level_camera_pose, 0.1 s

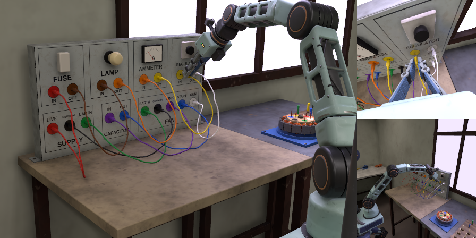R 43 282 1572, -48 70 53, 75 1 66, 11. Base. Camera 504, 1 28 96, 100 -2 0
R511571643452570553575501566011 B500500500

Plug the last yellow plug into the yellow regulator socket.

R510571644452570553575501567000
